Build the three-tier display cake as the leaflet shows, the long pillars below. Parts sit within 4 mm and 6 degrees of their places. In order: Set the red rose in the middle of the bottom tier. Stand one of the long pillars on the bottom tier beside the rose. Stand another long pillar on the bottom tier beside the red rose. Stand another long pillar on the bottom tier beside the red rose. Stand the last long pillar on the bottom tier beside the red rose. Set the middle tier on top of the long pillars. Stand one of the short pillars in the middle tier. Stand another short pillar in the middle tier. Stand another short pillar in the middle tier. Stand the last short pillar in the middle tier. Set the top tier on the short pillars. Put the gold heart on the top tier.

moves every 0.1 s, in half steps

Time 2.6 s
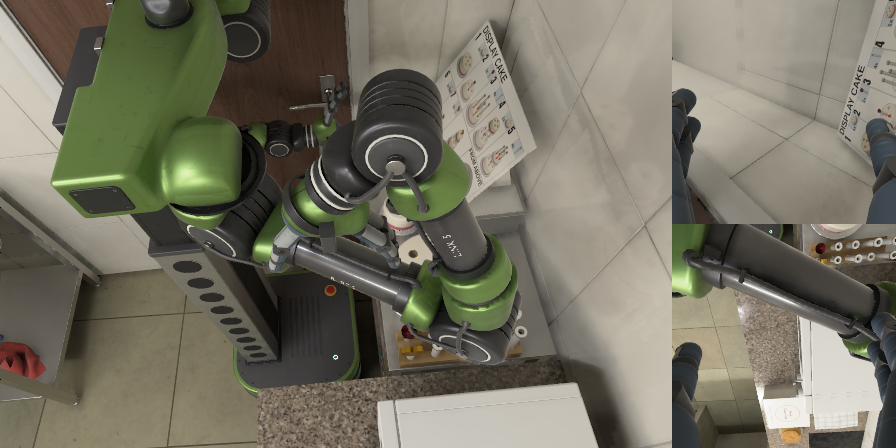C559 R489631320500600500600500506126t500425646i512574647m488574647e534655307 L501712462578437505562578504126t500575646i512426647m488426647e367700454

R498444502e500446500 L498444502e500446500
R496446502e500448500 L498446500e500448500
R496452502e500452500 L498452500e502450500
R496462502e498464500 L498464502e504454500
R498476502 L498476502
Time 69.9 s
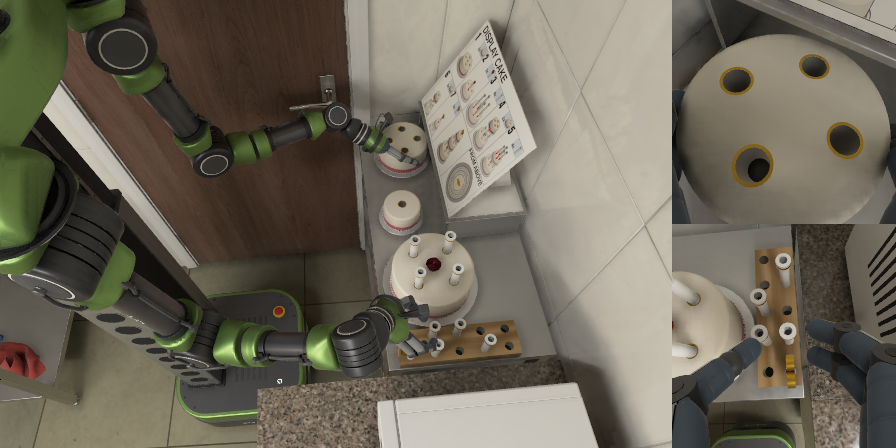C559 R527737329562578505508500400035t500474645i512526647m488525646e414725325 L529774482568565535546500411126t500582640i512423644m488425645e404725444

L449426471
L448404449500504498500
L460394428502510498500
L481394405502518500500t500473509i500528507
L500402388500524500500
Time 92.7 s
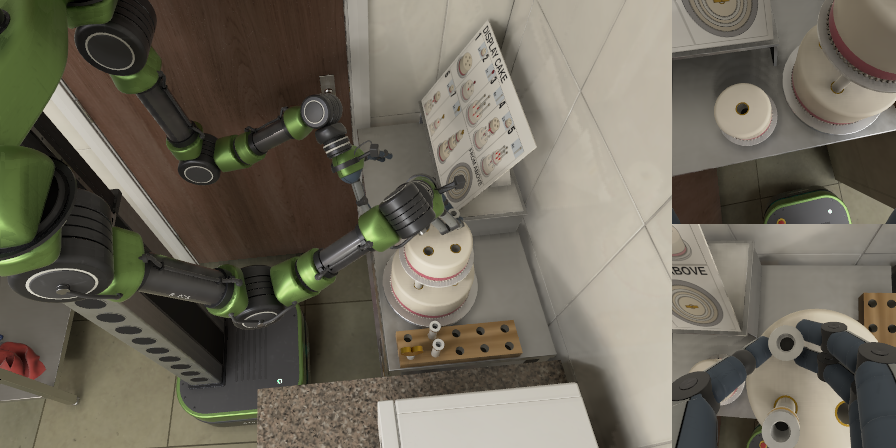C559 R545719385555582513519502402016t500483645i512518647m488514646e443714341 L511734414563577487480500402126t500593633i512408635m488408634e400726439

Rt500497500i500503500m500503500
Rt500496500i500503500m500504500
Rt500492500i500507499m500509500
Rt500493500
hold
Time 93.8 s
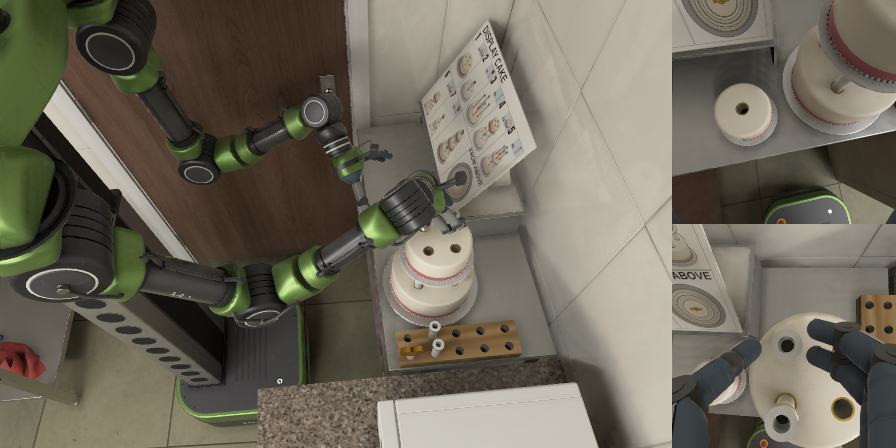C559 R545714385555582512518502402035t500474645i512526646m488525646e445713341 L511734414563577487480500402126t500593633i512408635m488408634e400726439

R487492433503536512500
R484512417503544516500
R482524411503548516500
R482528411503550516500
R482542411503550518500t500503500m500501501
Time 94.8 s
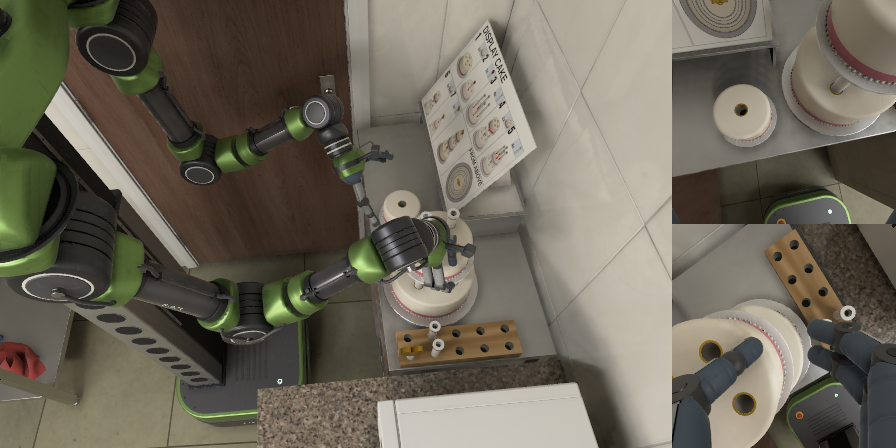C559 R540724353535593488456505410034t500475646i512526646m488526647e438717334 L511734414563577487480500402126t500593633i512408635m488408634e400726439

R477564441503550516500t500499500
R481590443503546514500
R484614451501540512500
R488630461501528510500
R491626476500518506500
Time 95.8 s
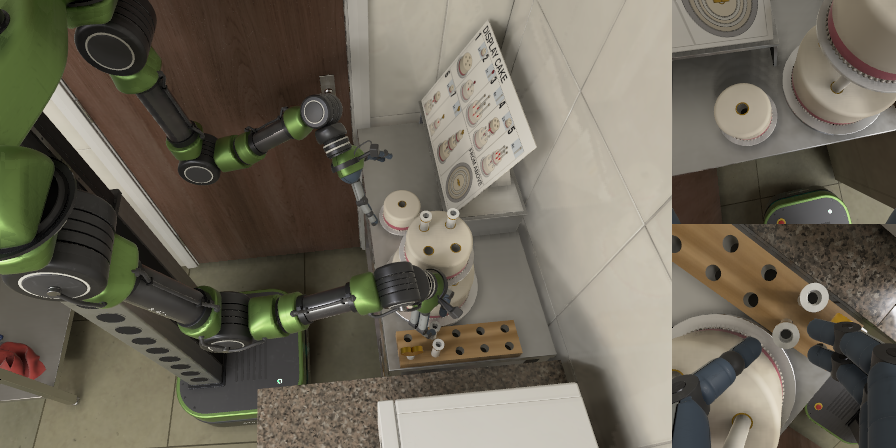C559 R536757341519596480429500430035t500474646i512526646m488526647e428721332 L510734414563577487480500402126t500593633i512408635m488408634e400726439

hold
hold
hold
R498514500
R498530500
R498544500
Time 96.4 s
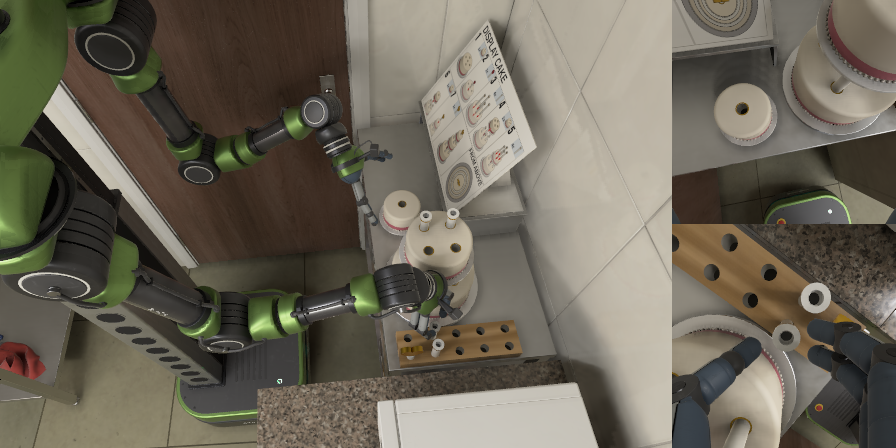C559 R536759341519596480429500430035t500474646i512526646m488526647e428721332 L511734414563577487480500402126t500593633i512408635m488408634e400726439

R498544500
R498532500
hold
hold
Rt500505500i500497501m500495500
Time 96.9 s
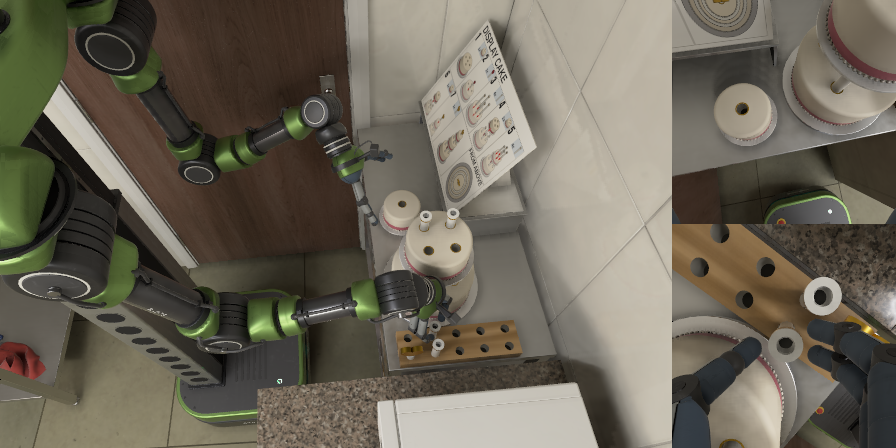C559 R536765341519596480429500430035t500474646i512526646m488526647e427722331 L511734414563577487480500402126t500593633i512408635m488408634e400726439

Rt500513500i500489501m500487500
Rt500513500i500489501m500487500
Rt500506500i500488500m500494500
Rt500502499i500497499m500498499
Rt500510495i500493496m500494497
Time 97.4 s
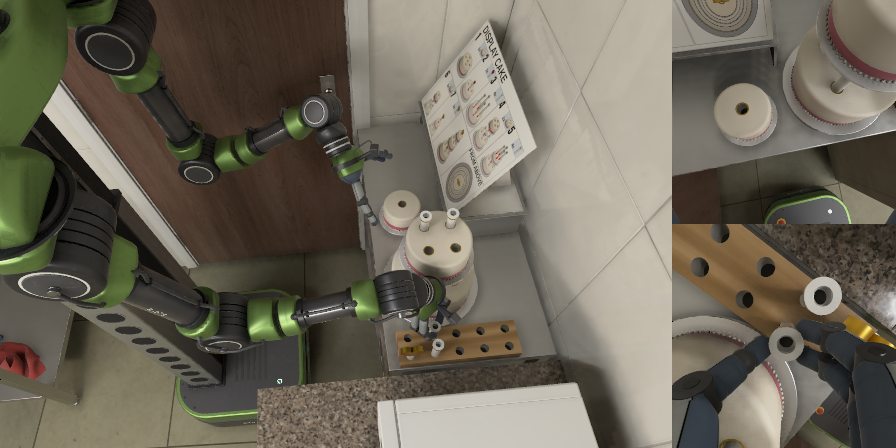C559 R536765341519596480429500430017t500482647i512518648m488516647e427722331 L511734414563577487480500402126t500593633i512408635m488408634e400726439

Rt500518491i500488494m500488495
Rt500519491i500485494m500487495
R498494500i500483493
R498472500i500482493
R498444500t500517493
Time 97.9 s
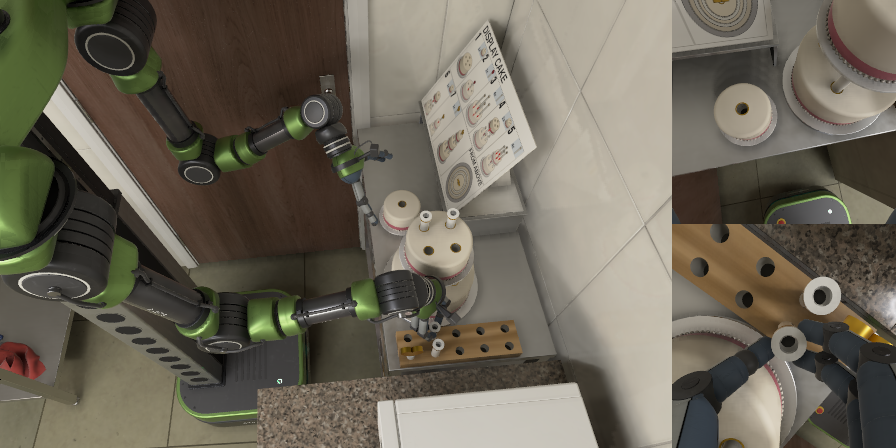C559 R536765341519596480429500430012t500486644i512519647m488512646e427722331 L511734414563577487480500402126t500593633i512408635m488408634e400726439

R500408500m500490496
R500382502
R500364504500498500500
R501354510500494500500
R509352518500486500500t500519491i500480492m500489495
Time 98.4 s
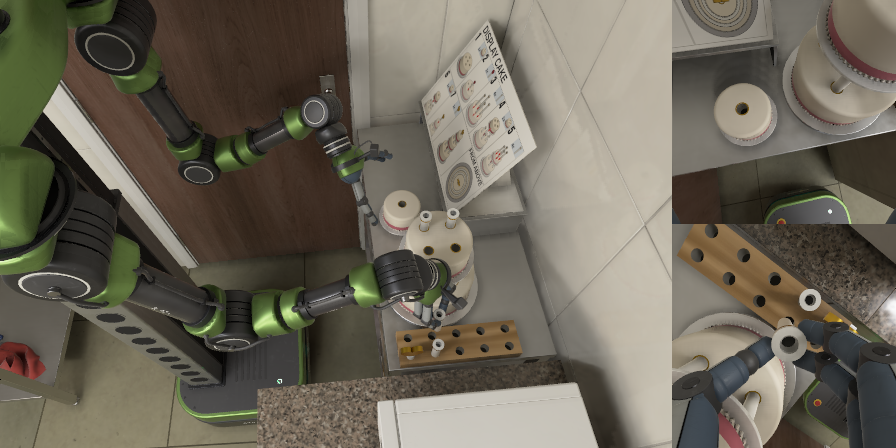C559 R536743342520596480430500429012t500486644i512519647m488512646e432720332 L511734414563577487480500402126t500593633i512408635m488408634e400726439

R517352529500478500500
R524358539500468502500
R530362550500460502500m500490496
R531372558500454502500
R531384566500452500500
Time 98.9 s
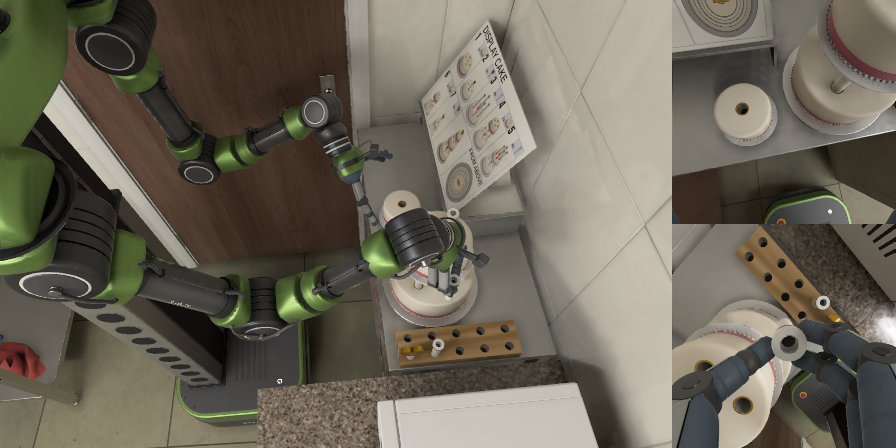C559 R541715350523596485446500416012t500486644i512519647m488511645e449711335 L511734414563577487480500402126t500593633i512408635m488408634e400726439

R524408571500450500500
R518432575500448500500
R512458577500448500500
R510476577502450500500
R507496564502460500500
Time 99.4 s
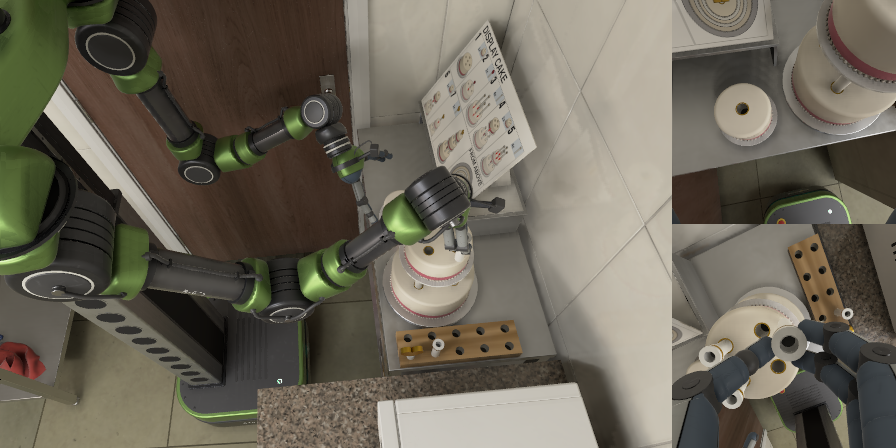C559 R545702365527596493479499402012t500486644i512519647m488511645e460702339 L511734414563577487480500402126t500593633i512408635m488408634e400726439

R504510546502470500500t500518492i500479491
R501512528
hold
R498502504500496500500
hold
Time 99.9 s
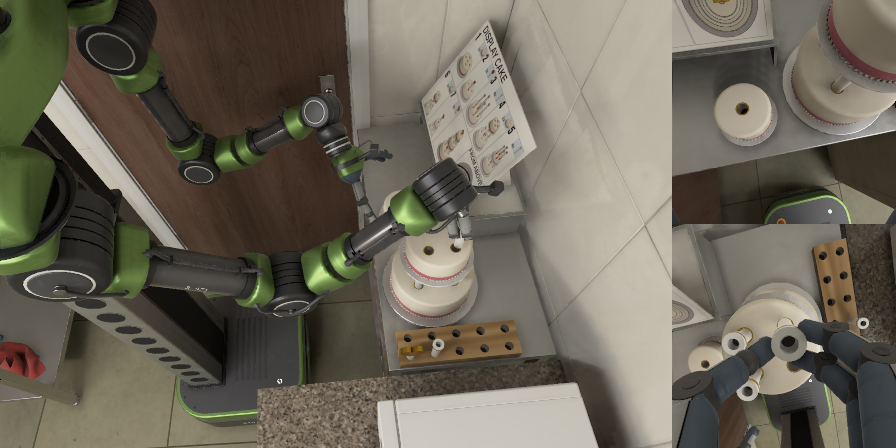C559 R546703371527596498492500400012t500486644i512519647m488511645e461701341 L511734414563577487480500402126t500593633i512408635m488408634e400726439

hold
hold
R498500502498500500500
R496502504496500502500
R496504504494500504500
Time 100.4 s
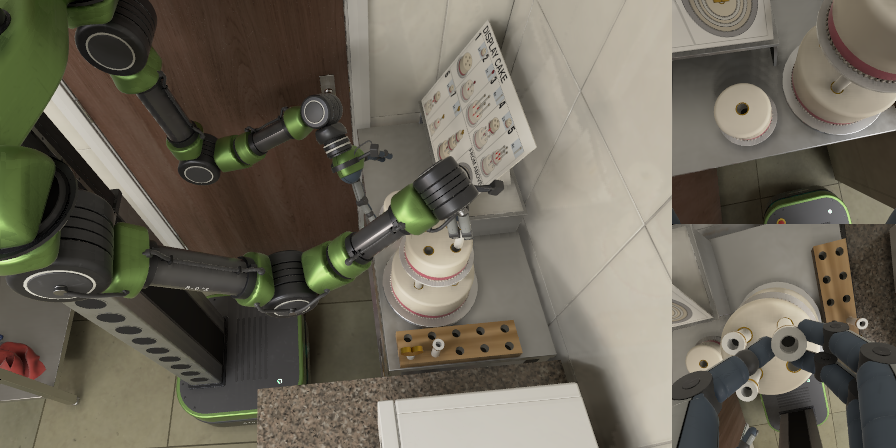C559 R546704371527596496493498400012t500486644i512519647m488511645e461701341 L511734414563577487480500402126t500593633i512408635m488408634e400726439

R496508504494500504500
R496516504
R496526502496500502500
R496544500i500478490m500491497
R496558500
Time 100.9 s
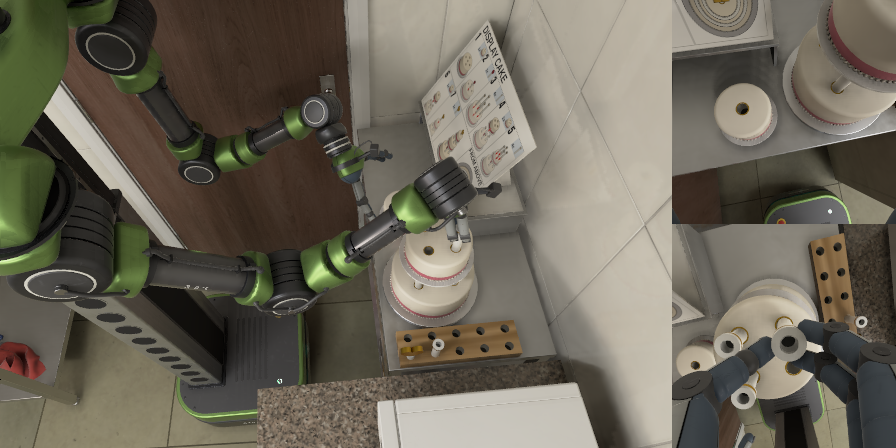C559 R546709372525597493493495400012t500486644i512518647m488511645e460701342 L511734414563577487480500402126t500593633i512408635m488408634e400726439

R498564500
R498560500
R498542500
hold
hold
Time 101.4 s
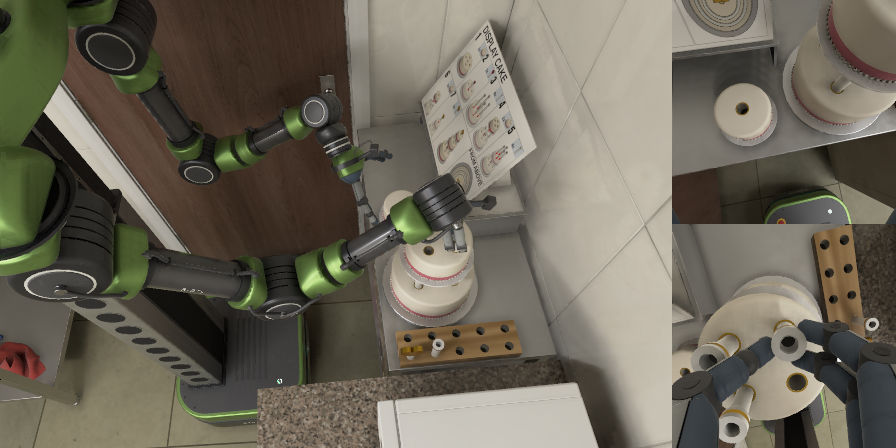C559 R546718372525597493493495400012t500486644i512518647m488511645e456705342 L511734414563577487480500402126t500593633i512408635m488408634e400726439

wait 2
Rt500514494i500483493m500494497
Rt500505498i500494498m500498499
Rt500499500i500501500m500501500
Rt500498500i500502500m500502500
Rt500497500i500503500m500503500
Rt500496500i500503500m500504500
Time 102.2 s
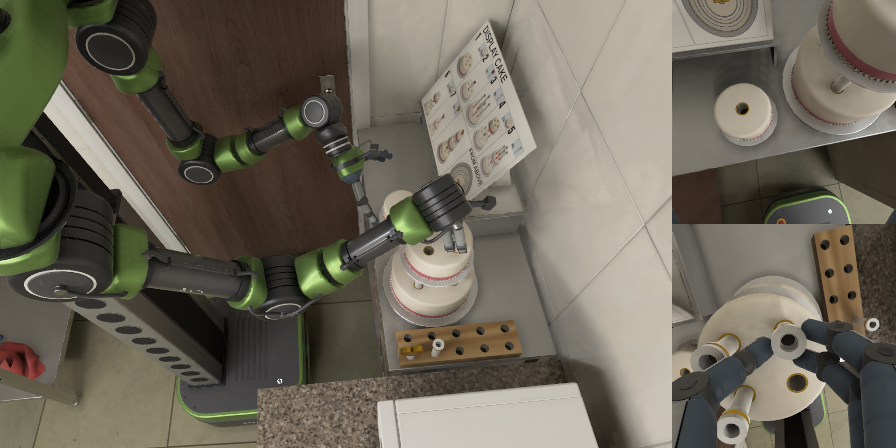C559 R546718372525597493493495400017t500484645i512522647m488514645e456705341 L511734414563577487480500402126t500593633i512408635m488408634e400726439

Rt500491501i500507500m500512501
Rt500492501i500504500m500510501
Ri500501500
Rt500497500
R498496500
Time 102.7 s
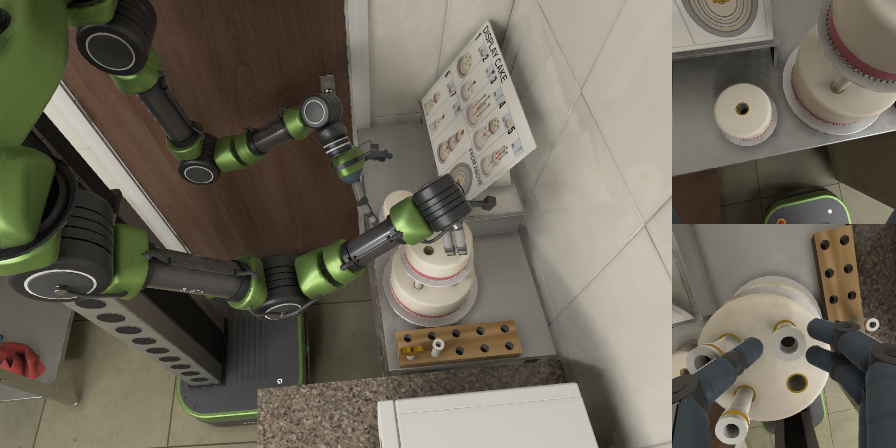C559 R546718372525597493493495400033t500475645i512526647m488524646e456705341 L511734414563577487480500402126t500593633i512408635m488408634e400726439

R498474500m500501500
R496454494500500498500
R490454469500502492500
R479474439501504486500
R470506410501506478500
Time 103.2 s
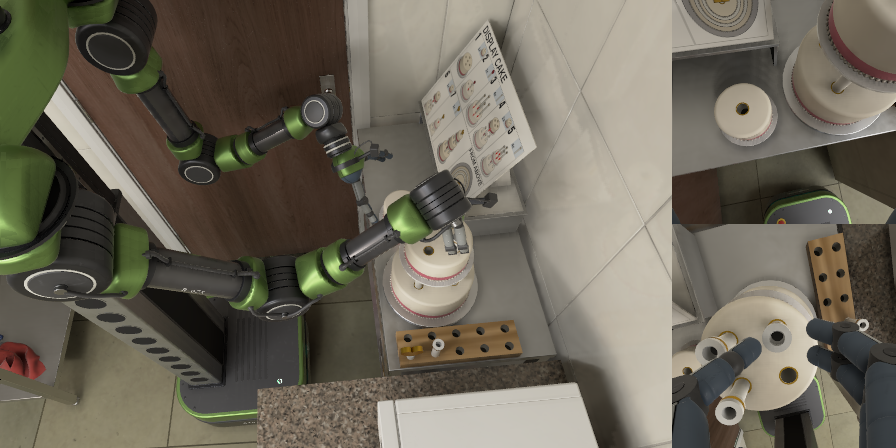C559 R545713368528596493492496400035t500474645i512525647m488525646e456705340 L511734414563577487480500402126t500593633i512408635m488408634e400726439

R465534392499506474500
R465562390499506474500
R467592392497508478500
R475602409499506478500
R476610421499506480500
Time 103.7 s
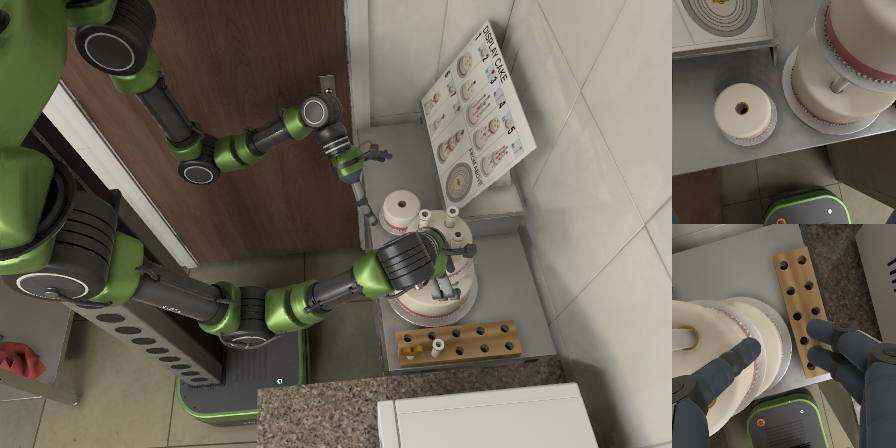C559 R540724348543590492487498401035t500473645i512525647m488525646e439717331 L511734414563577487480500402126t500593633i512408635m488408634e400726439

R475616431499504482500
R475618435499504484500
R477618437499504484500
R479612441499504484500
R484598451499504488500
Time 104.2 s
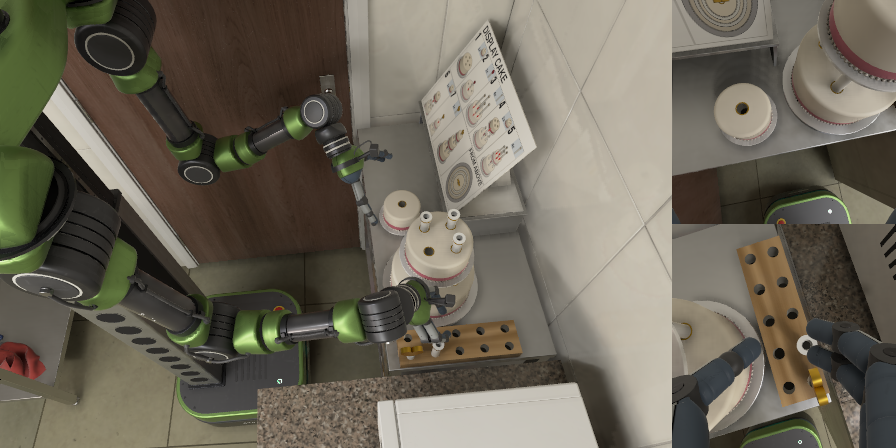C559 R536747335553584491484500401035t500473645i512525647m488525646e421723327 L510734414563577487480500402126t500593633i512408635m488408634e400726439

R488576465
R493548482500502496500
hold
R496508500500500498500
hold
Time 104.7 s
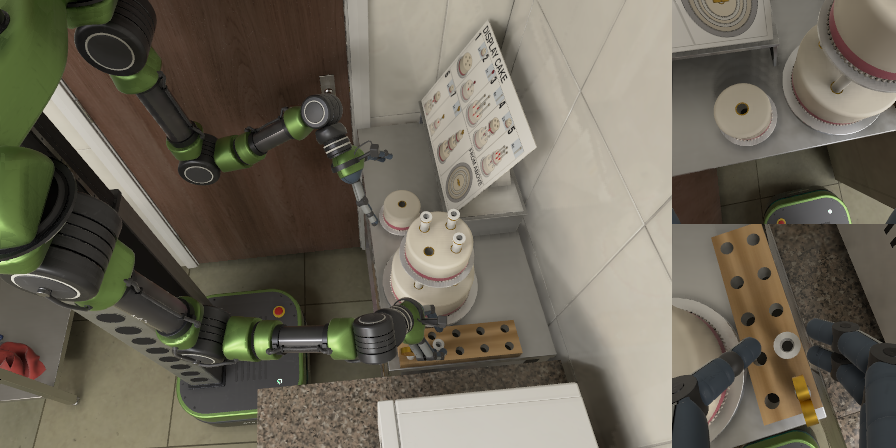C559 R535757330556582490483500401035t500473645i512525647m488525646e416724327 L511734414563577487480500402126t500593633i512408635m488408634e400726439

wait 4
R500498500
R500498502
hold
hold
hold
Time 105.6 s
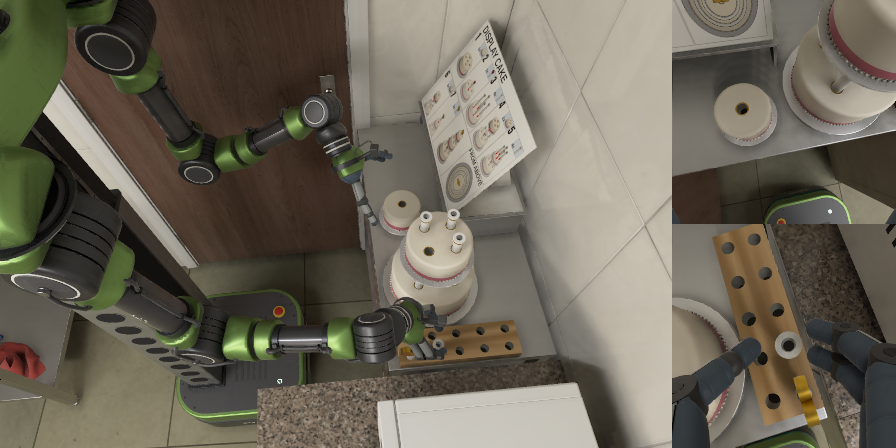C559 R535758330556582490483500401035t500473645i512525647m488525646e416725327 L511734414563577487480500402126t500593633i512408635m488408634e400726439

R498516500
R498532500
R496544500
R498546500
R498534500
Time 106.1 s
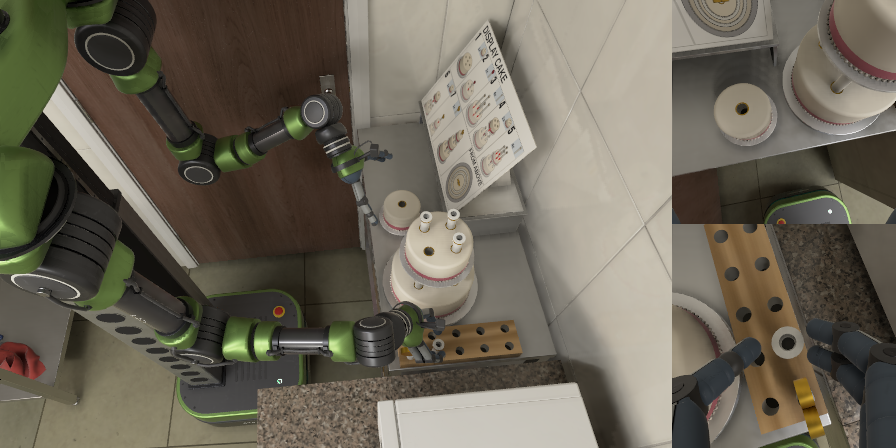C559 R535764330556582490483500401035t500473645i512525647m488525646e415725327 L511734414563577487480500402126t500593633i512408635m488408634e400726439

R498518500
hold
Rt500504500i500495499m500496500
Rt500512500i500487499m500488500
Ri500487500
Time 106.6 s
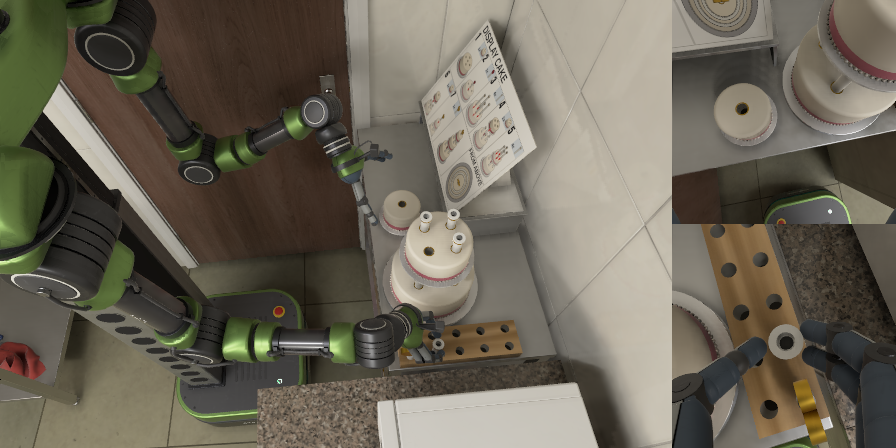C559 R535766330556582490483500401021t500480645i512518647m488519647e415725327 L511734414563577487480500402126t500593633i512408635m488408634e400726439

Rt500508500i500493500
Rt500505498i500497498m500497498
Rt500513494i500491495m500491496
Rt500520490i500485493m500486494
Rt500518491m500486494
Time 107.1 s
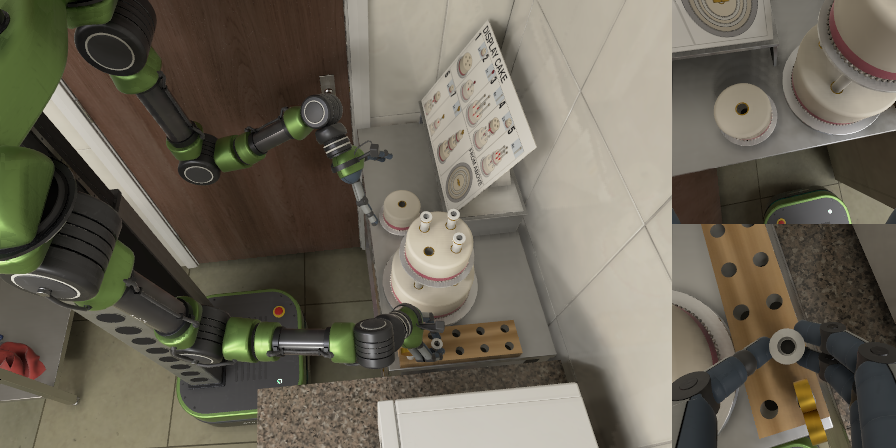C559 R535766330556582490483500401013t500485644i512516646m488515646e415725327 L511734414563577487480500402126t500593633i512408635m488408634e400726439

R498494500t500517492i500483493m500485494
R498474500
R498450500
R498418500
R498396500
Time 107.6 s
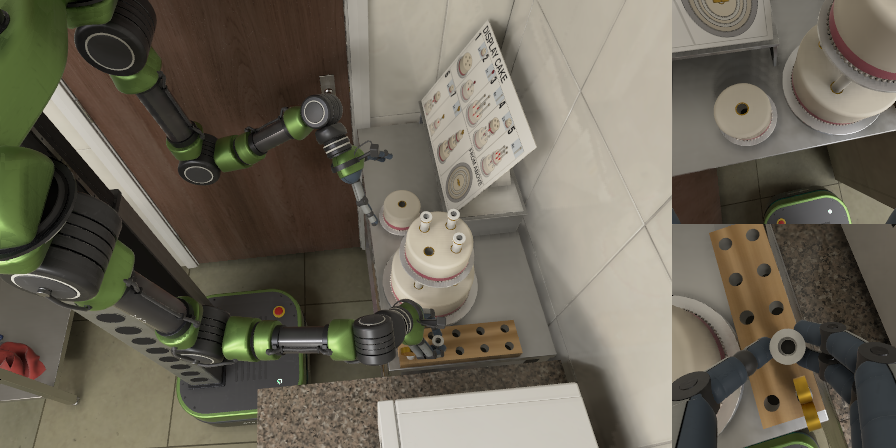C559 R535758330556582490483500401013t500486644i512516646m488515646e415725327 L511734414563577487480500402126t500593633i512408635m488408634e400726439

R498378504
R495370512500498500500
R491368526500496500500
R488370541500494500500
R485376557500490500500
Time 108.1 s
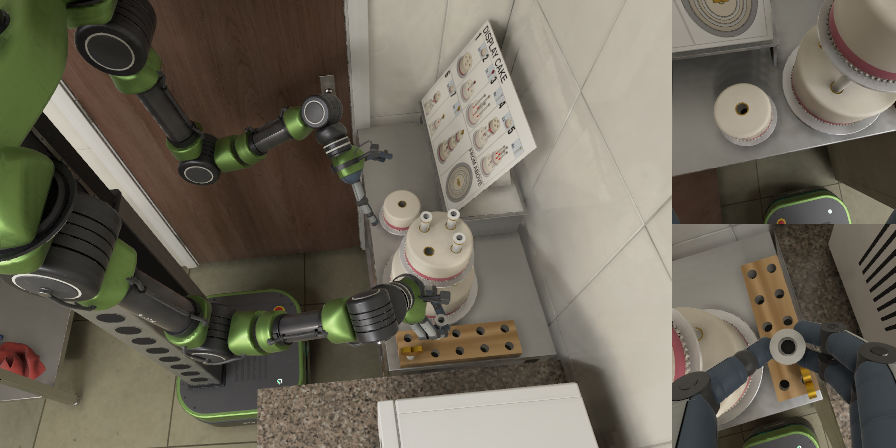C559 R534733335557582492485500401013t500486644i512516646m488515646e421723327 L511734414563577487480500402126t500593633i512408635m488408634e400726439

R482382569500488500500
R480386577500486500500
R480388581500486500500
R482394587500484500500
R485402593500480500500
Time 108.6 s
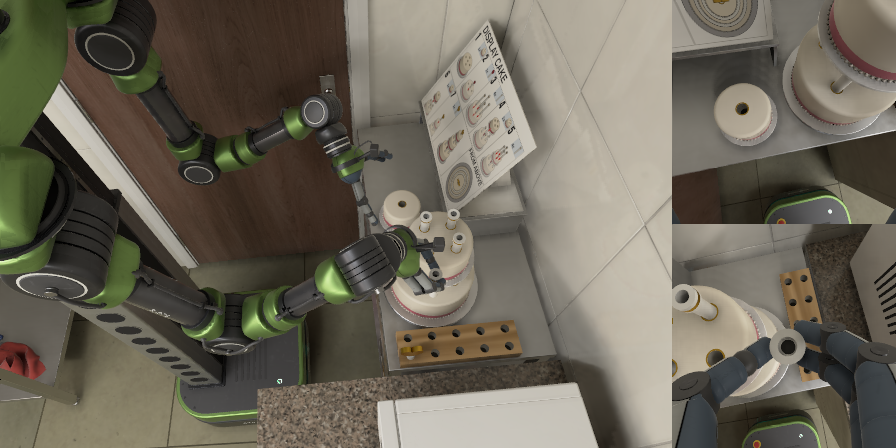C559 R531710350557582497495500400013t500486644i512516646m488515646e430720330 L511734414563577487480500402126t500593633i512408635m488408634e400726439

R493420604500476500500
R499442608500472500500
R503476592500476500500
R503500568500482500500
R500510538502488500500
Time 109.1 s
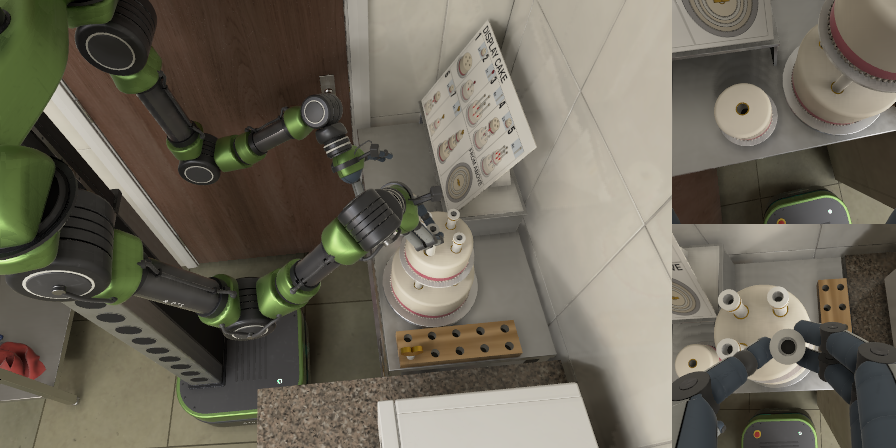C559 R531703369557582505510499401013t500486644i512516646m488515646e439716336 L511734414563577487480500402126t500593633i512408635m488408634e400726439

hold
R498502506
hold
R498500500500500500500
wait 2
R500502500500500502500t500516493i500482492
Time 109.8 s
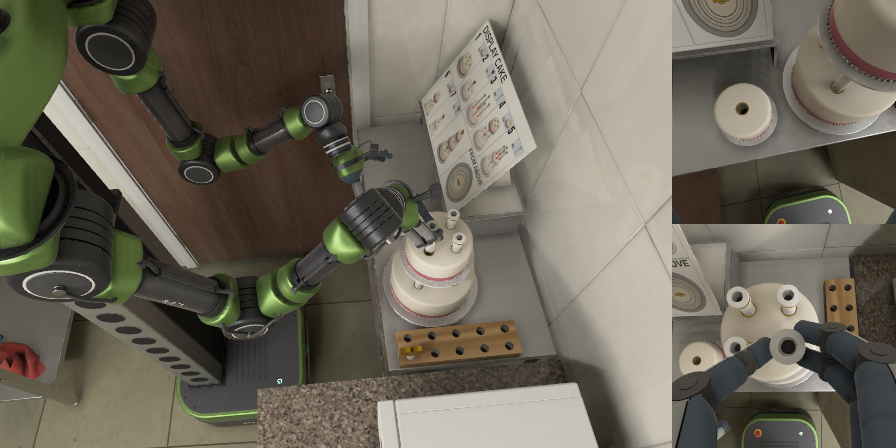C559 R531704370557582507512500401013t500486644i512516646m488515646e439716337 L511734414563577487480500402126t500593633i512408635m488408634e400726439

R502504500500500504500
R504506500502500508500
R504508500502500508500
R502516500
R498526500
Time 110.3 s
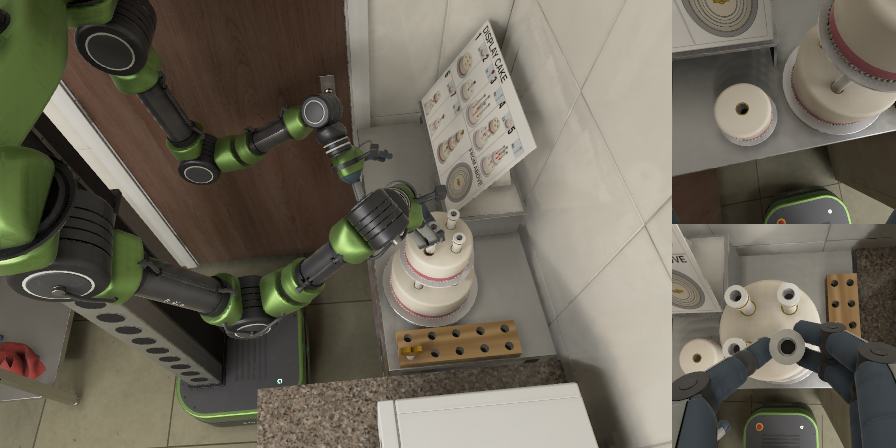C559 R532705370553584508512501401013t500485644i512516646m488515646e441716337 L511734414563577487480500402126t500593633i512408635m488408634e400726439

R498544500
R496560500
R498566500
R496562500
R498542500
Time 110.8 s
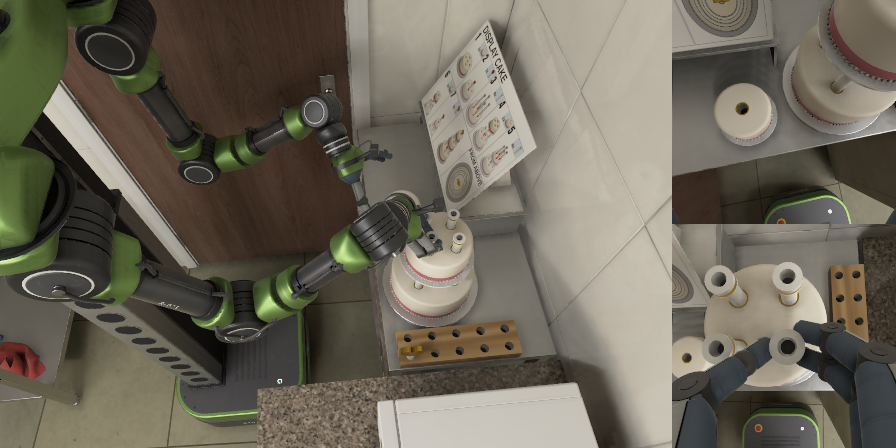C559 R532716370553584508512501401013t500485644i512516646m488515646e435718336 L510734414563577487480500402126t500593633i512408635m488408634e400726439

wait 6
R498502500
hold
hold
Rt500508497i500491497m500492497
Rt500501500i500499500m500500501
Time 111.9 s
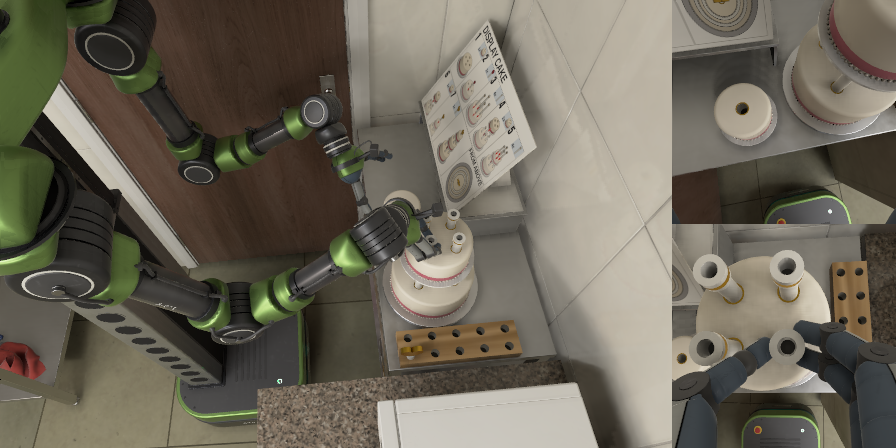C559 R532719370553584508512501401013t500485644i512516646m488515646e433719335 L510734414563577487480500402126t500593633i512408635m488408634e400726439

Rt500499500i500501500m500502500
Rt500498500i500503500m500503500
Rt500497500i500503500m500504500
Rt500493500i500507500m500508500
R496498498t500493500
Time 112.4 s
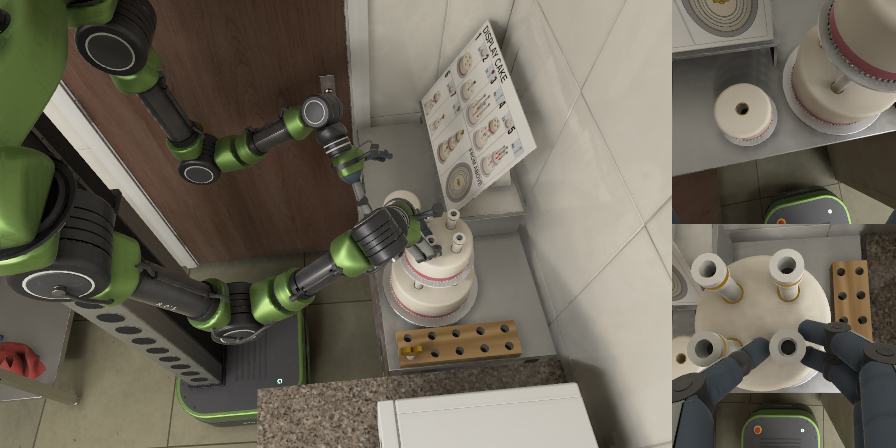C559 R532720370553584508512501401023t500480644i512520646m488520646e433719335 L511734414563577487480500402126t500593633i512408635m488408634e400726439

Rt500494501m500505500
hold
Rt500498501
R498484500i500501500 L500502504500498500500t500492507i500509507m500509507
R498460500 L499504510500494498500t500488509i500512509m500512509
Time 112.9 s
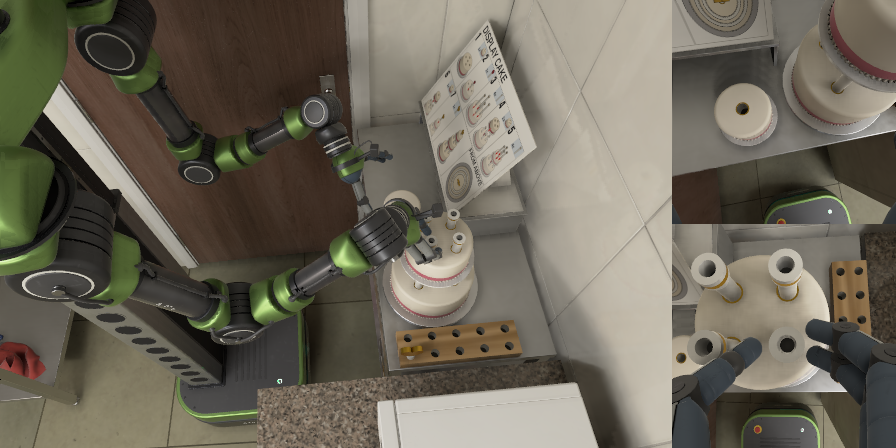C559 R532719370553584508512501401034t500474645i512525646m488525646e433719335 L511734415563577487480500402126t500589637i512412638m488411638e400726439

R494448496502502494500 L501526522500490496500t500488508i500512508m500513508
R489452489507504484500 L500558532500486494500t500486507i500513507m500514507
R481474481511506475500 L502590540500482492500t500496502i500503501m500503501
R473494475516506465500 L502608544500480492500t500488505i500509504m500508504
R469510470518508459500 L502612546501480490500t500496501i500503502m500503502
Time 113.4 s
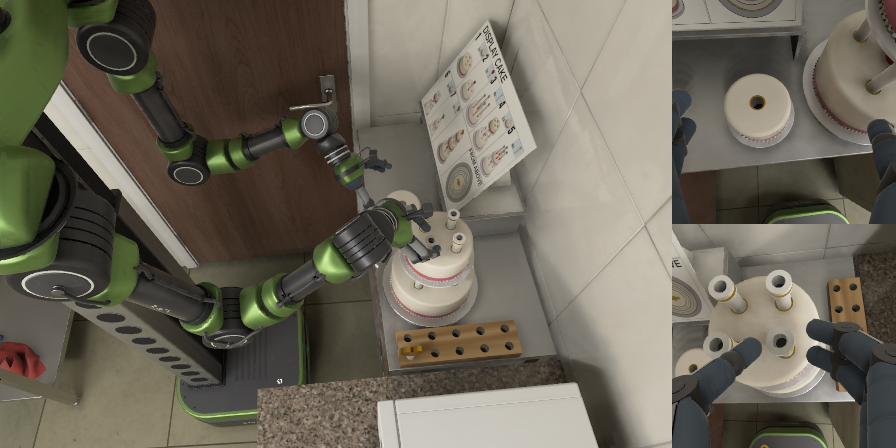C559 R530712368564576511510506401034t500474645i512525646m488525646e428721334 L512748422567574494490500400126t500573646i512425646m488425646e393726439

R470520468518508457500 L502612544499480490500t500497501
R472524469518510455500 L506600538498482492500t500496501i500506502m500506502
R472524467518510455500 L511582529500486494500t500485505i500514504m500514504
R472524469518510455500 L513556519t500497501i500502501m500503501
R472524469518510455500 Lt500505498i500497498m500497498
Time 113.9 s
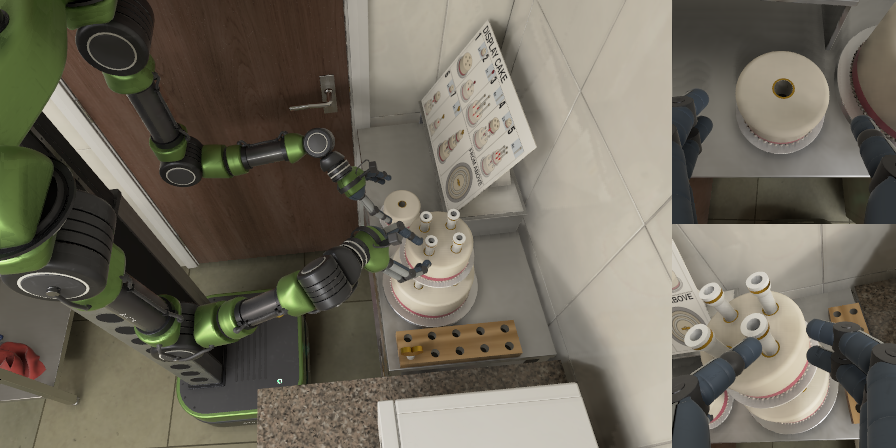C559 R525716361585551515507517402034t500474645i512525646m488525646e403726329 L514765428571571500500500400115t500565648i512433649m488434649e388726439

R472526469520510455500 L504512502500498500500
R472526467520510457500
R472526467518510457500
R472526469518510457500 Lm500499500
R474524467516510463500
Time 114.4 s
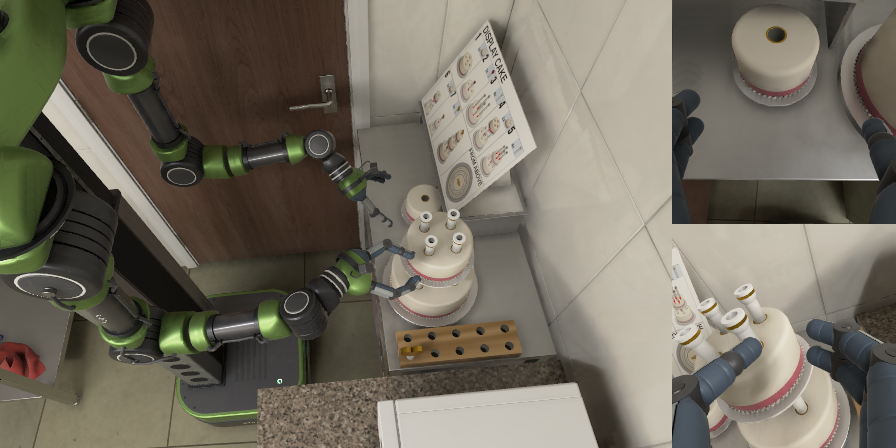C559 R520721355596522515508528404034t500474645i512525646m488525646e383725328 L514766428571571501501500400126t500572646i512429646m488429646e388726439

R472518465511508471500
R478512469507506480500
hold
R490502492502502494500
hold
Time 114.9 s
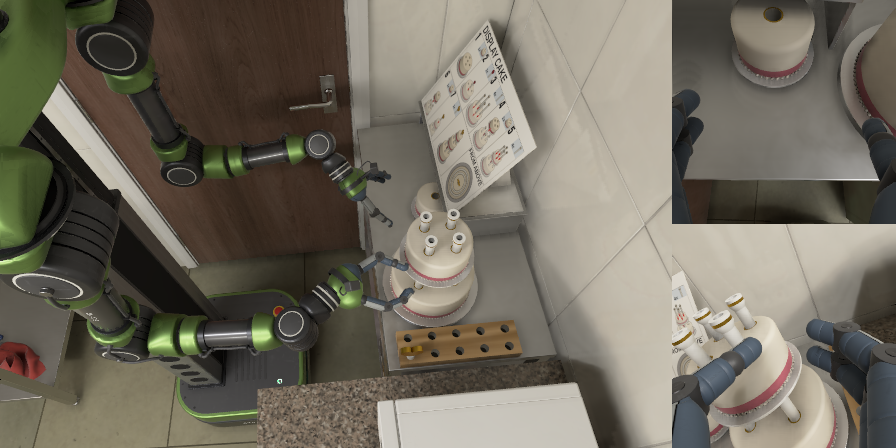C559 R517723351599511512508532405034t500474645i512525646m488525646e377724329 L514766428571571501501500400126t500572646i512429646m488429646e389726439

hold
hold
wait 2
L506486500500496496500
L518476501500492494500
L538478502501484488500
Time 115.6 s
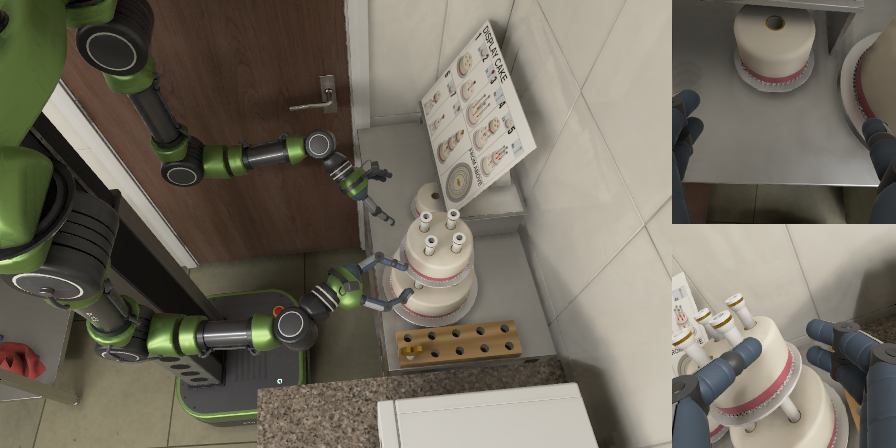C559 R517723351599511512508532406034t500474645i512525646m488525646e377724329 L516764428572570502503500400126t500572646i512429646m488429646e389726439

L554490503501478482500
L564502501503474478500
R498498500 L566508503503472476500
L560512503503478480500
L548514504501484486500
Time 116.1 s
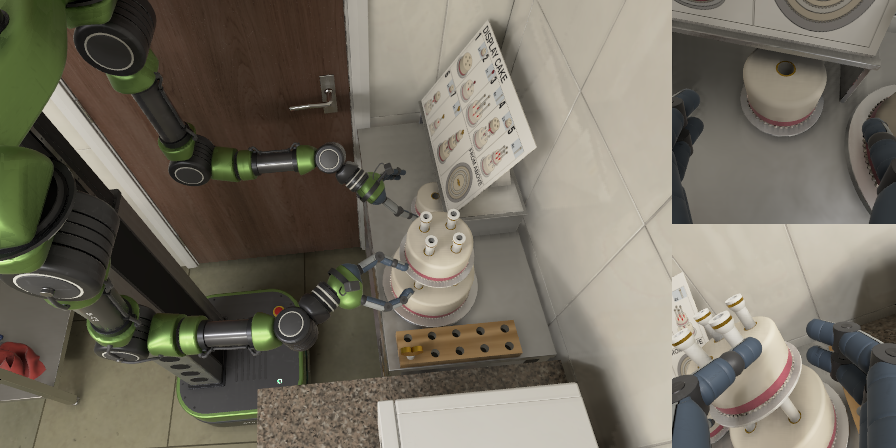C559 R517723351599511512508532406034t500474645i512525646m488525646e377724329 L529765429579559516520500402126t500572646i512429646m488429646e394726439

L532510504
L516506503
hold
hold
hold
L518512503
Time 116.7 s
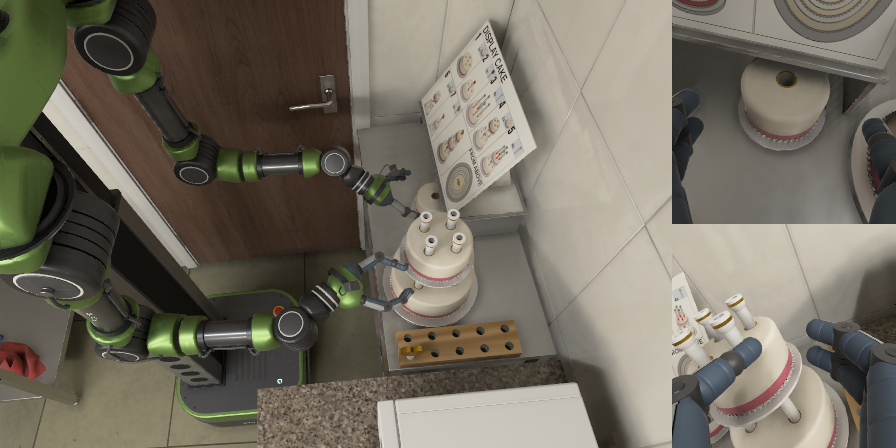C559 R517723351599511512508532406034t500474645i512525646m488525646e377724329 L532766430580557518522500403126t500572646i512429646m488429646e397726439

L538526508
L557540513
L565546515
L565544515
L555540513
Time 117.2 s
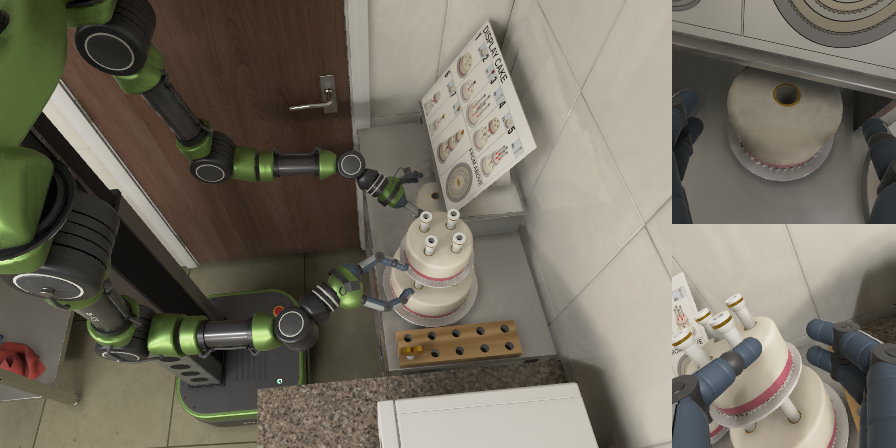C559 R517723351599511512508532406034t500474645i512525646m488525646e377724329 L542773432580557518522500402126t500572646i512429646m488429646e409725439

L538526508
hold
hold
Lt500496500i500505500m500505500
hold
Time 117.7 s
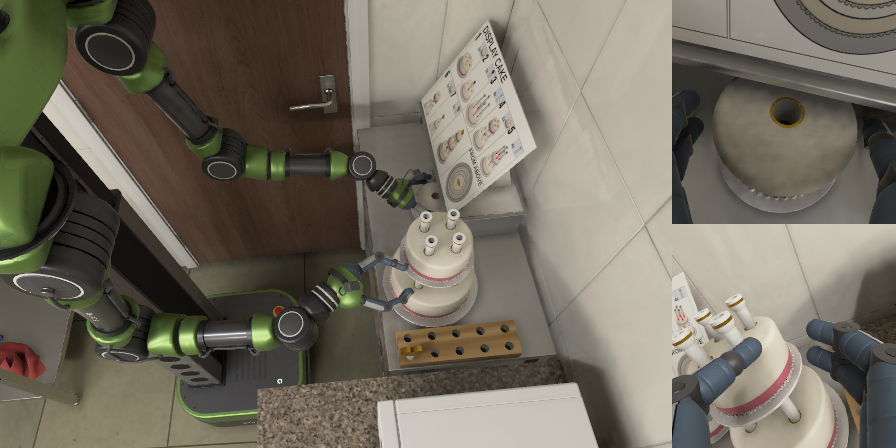C559 R517723351599511512508532406034t500474645i512525646m488525646e377724329 L547776433580557518522500402123t500571646i512431647m488430647e415723439

Lt500496500i500505500m500505500
Lt500496500i500505500m500505500
Lt500496500i500505500m500505500
Lt500496500i500505500m500505500
Lt500496500i500505500m500505500
Lt500496500i500505500m500505500
Lt500496500i500505500m500505500
